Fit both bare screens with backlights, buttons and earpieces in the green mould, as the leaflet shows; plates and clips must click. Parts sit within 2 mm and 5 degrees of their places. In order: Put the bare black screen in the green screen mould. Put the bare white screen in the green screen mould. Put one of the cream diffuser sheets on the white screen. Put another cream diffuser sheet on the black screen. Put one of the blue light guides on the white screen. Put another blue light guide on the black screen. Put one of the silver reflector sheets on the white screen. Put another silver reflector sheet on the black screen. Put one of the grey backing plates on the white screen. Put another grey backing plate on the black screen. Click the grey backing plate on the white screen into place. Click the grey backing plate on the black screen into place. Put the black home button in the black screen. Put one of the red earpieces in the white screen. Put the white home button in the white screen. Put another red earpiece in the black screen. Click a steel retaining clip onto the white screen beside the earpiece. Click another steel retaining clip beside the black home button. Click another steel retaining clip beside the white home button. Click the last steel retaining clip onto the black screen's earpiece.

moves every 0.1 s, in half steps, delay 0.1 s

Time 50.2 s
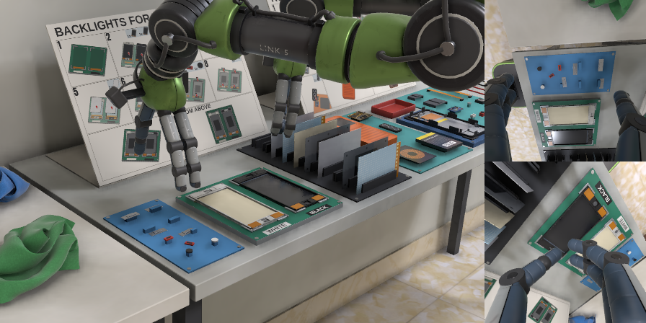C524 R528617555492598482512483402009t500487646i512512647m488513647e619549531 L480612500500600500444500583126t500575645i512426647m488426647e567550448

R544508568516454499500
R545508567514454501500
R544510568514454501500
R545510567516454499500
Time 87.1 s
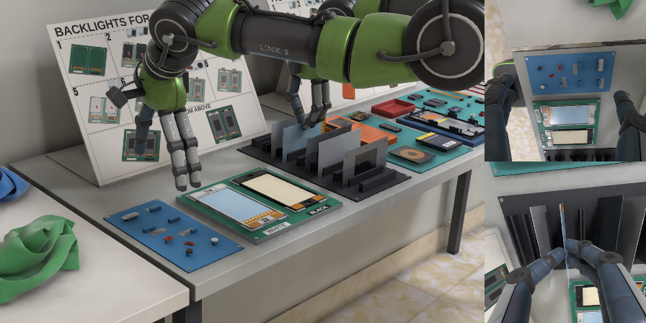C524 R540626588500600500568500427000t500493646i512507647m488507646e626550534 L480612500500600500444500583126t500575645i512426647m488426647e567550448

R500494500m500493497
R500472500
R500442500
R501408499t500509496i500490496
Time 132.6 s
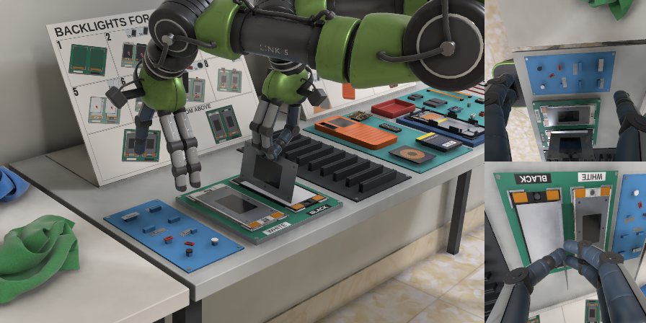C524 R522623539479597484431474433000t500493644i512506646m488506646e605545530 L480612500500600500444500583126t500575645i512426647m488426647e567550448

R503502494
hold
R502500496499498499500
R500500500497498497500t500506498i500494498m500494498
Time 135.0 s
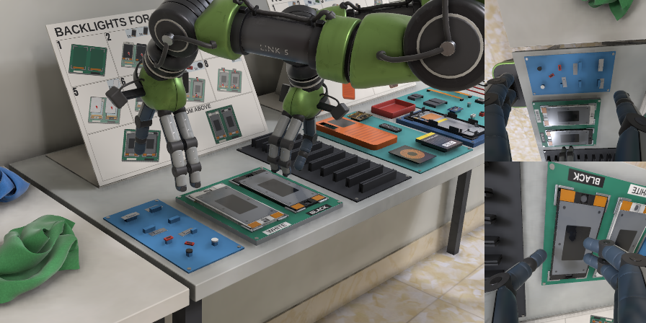C524 R531631547485598484452478415056t500463646i512536646m488535647e613547531 L480612500500600500444500583126t500575645i512426647m488426647e567550448

R496484496510452499500
R496488496510454499500
R496492496508454500500
R497494494508454500500
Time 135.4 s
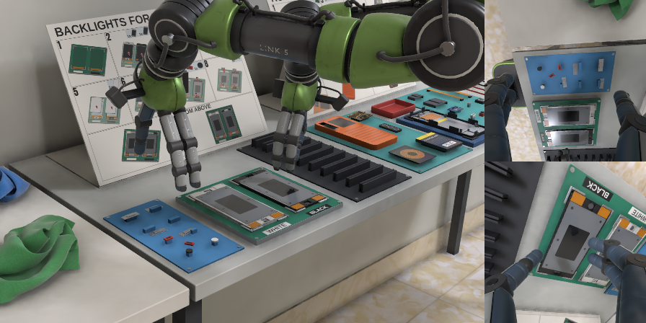C524 R530629547490598486478484404059t500461646i512538646m488537647e615548530 L480612500500600500444500583126t500575645i512426647m488426647e567550448

R497496494508454500500
R495496494510452499500
R495498494510452499500
R493498493510452499500
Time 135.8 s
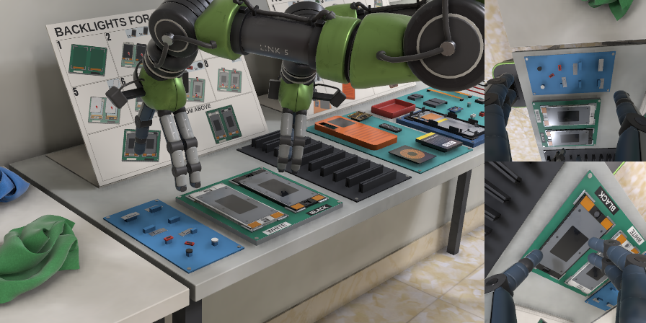C524 R529628546494599489505489401060t500461646i512538646m488537647e617548529 L480612500500600500444500583126t500575645i512426647m488426647e567550448

R495500491507454499500
R495500491508454500500 L501500499
R496500493508454500500 L494510497
R496502493510452499500 L486520494
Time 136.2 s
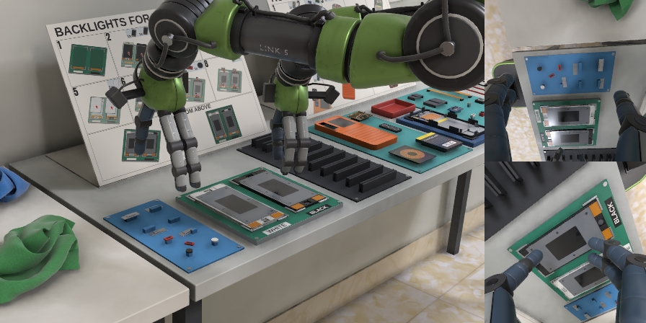C524 R528628545498600493532494406060t500461646i512538646m488537647e618549528 L479612500500600500444500583126t500575645i512426647m488426647e567550448

R493502493510454499500 L482526492
R492504491508454500500 L483524494
R492504491508454500500 L490516495501500501500
R495502491507456499500
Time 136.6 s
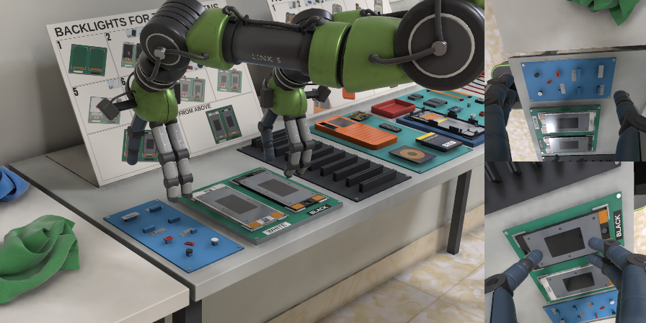C524 R526629543500600498557498418060t500461646i512538646m488537647e620549528 L476616499500600500444500583126t500575645i512426647m488426647e565551449

R497500494506468500500
hold
R503500500 L501498499
hold
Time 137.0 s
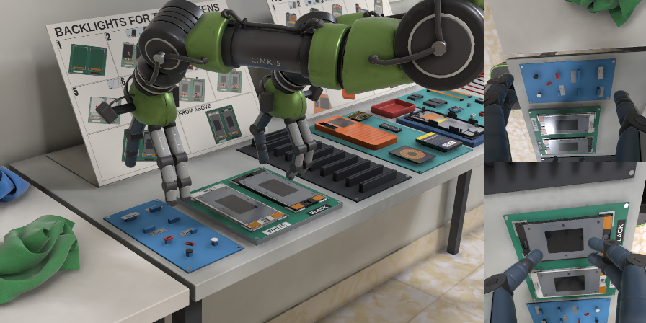C524 R526629543500600500568500427060t500461646i512538646m488537647e621549528 L476617499500600500444500583126t500575645i512426647m488426647e565551449

hold
hold
hold
L522512485497500500500
L544528471494500497500
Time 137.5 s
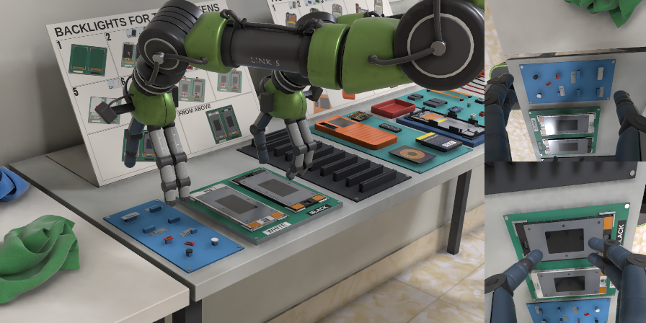C524 R526629543500600500568500426060t500461646i512538646m488537647e621549528 L476617498500600500444500583126t500575645i512426647m488426647e565551449

L570546452493502495500
L583556440492502494500
L592562434492504494500
L590562436489502494500
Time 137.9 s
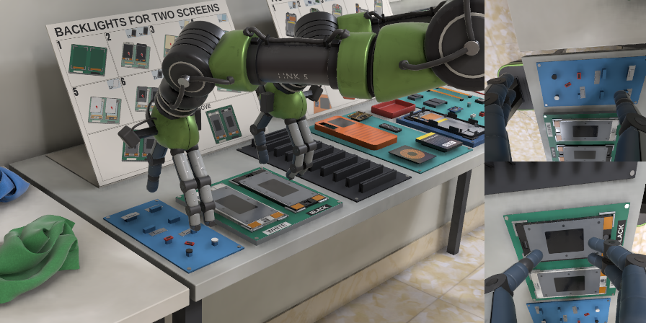C524 R526629543500600500568500426060t500461646i512538646m488537647e621549528 L489626489503600495445506583126t500575645i512426647m488426647e575549445

L574550448492502494500
L554538461
L531532477
L515530489497500500500
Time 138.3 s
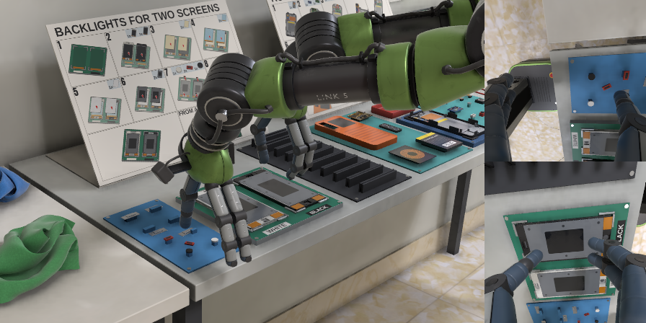C524 R526629543500600500568500426060t500461646i512538646m488537647e621549528 L499634481506600492446510583126t500575645i512426647m488426647e582547443

L506526497
L500518500
L503514500
L501508499
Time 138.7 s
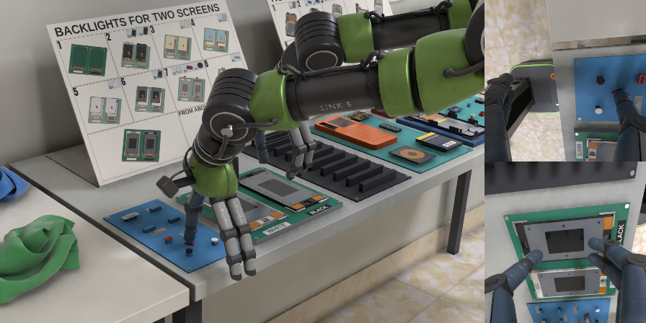C524 R526629543500600500568500426060t500461646i512538646m488537647e621549528 L500638481506599491446511583126t500575645i512426647m488426647e581548443

L495506494
L488502487
L481502482
L477500481
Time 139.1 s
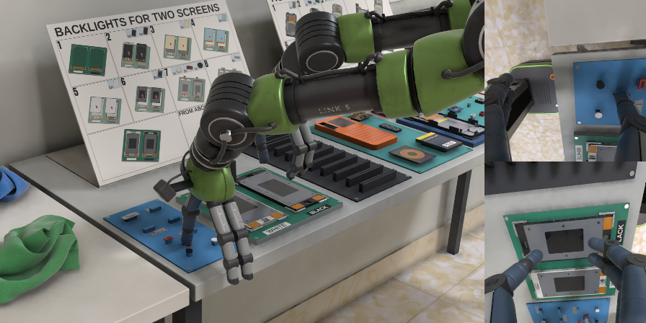C524 R526629543500600500568500426060t500461646i512538646m488537647e621549528 L498638480505599491446510583126t500576645i512426647m488426647e580548445

L475500482
L475500482
L482500487t500498501
L485500489
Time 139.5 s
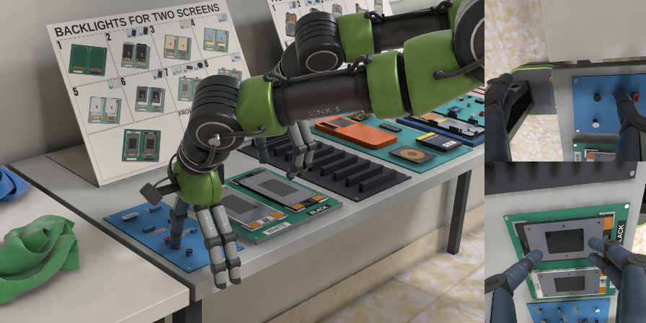C524 R526629543500600500568500426060t500461646i512538646m488537647e621549528 L494638477505599491446510583126t500576645i512426647m488426647e578549447

L489500494
L487500495
L489502497
L490502498
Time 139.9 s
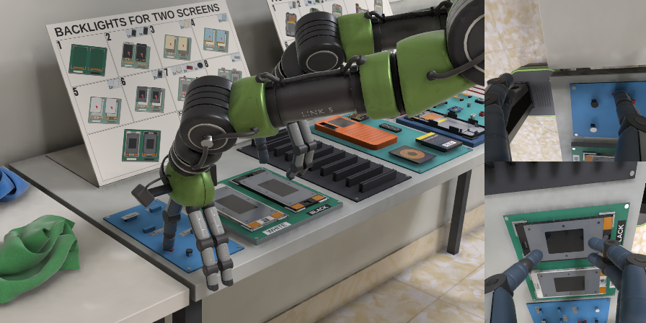C524 R526629543500600500568500426060t500461646i512538646m488537647e621549528 L492638476505599491446510583126t500575646i512426647m488426647e576549448

L492502500
L493500501
L494500503
L499500501499500499500
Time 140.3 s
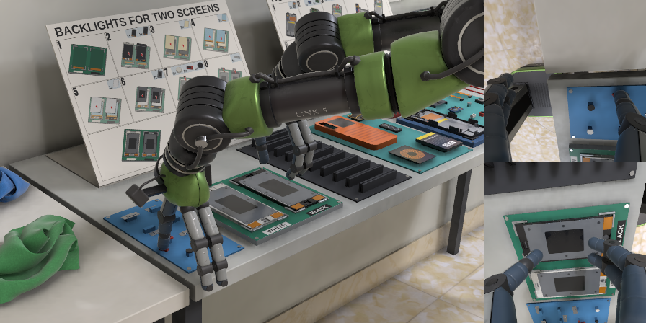C524 R526629543500600500568500426060t500461646i512538646m488537647e621549528 L490638476505599491446510583126t500575646i512426647m488426647e575549448

L500494500
L501486499
L501474499
L503466503
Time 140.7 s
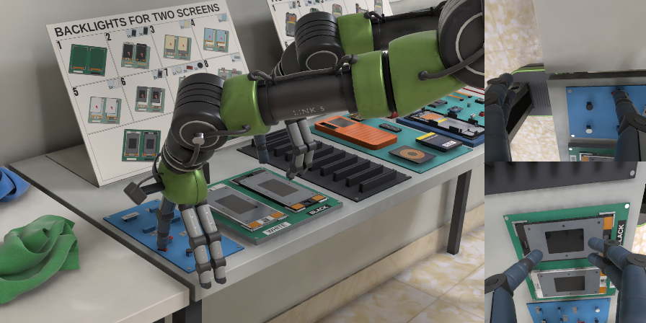C524 R526629543500600500568500426060t500461646i512538646m488537647e621549528 L490637476506599491446511583126t500574646i512426647m488426647e575549448

L501472518t500501500
L499486537
L495498556
L493502566
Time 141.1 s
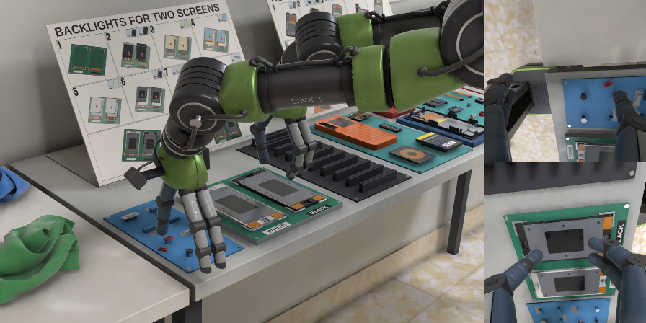C524 R526629543500600500568500426060t500461646i512538646m488537647e621549528 L489634481506599491446511583126t500575646i512426647m488426647e574549447

L495500562
L497502547
L500510527
L504520510
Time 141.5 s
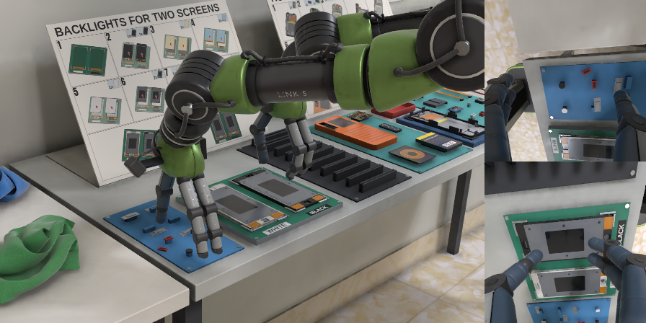C524 R526629543500600500568500426060t500461646i512538646m488537647e621549528 L488634490506599491446511583126t500575646i512426647m488426647e569550447

L504522502
L501518499
L500512500
L501510499
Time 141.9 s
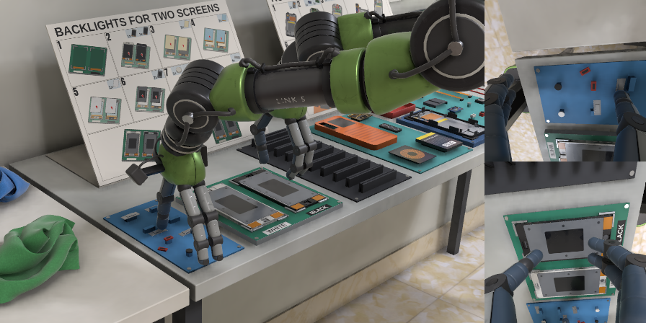C524 R526629543500600500568500426060t500461646i512538646m488537647e621549528 L488638490506599491446511583126t500575646i512426647m488426647e568550447

L502506496
L502504487
L499502479t500499499
L497502473
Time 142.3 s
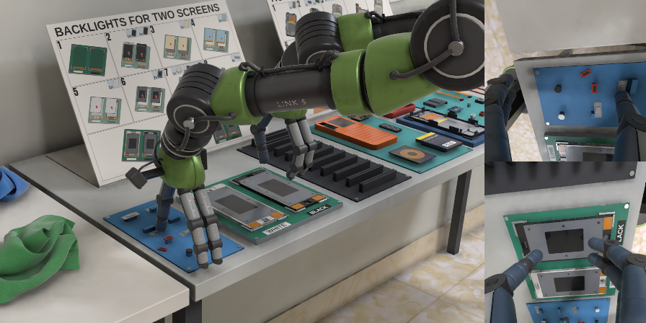C524 R526629543500600500568500426060t500461646i512538646m488537647e621549528 L488638489506599492446510584126t500577645i512426647m488426647e569550447

L495500477
Lt500498501
L500492494
L503484497
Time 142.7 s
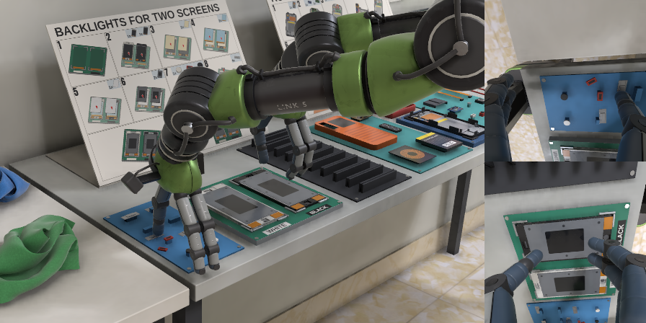C524 R526629543500600500568500426060t500461646i512538646m488537647e621549528 L487638486506599491446510584126t500576645i512426647m488426647e569550448

L504474499t500498501
L507468502t500500501
L526474511t500501500
L549486520
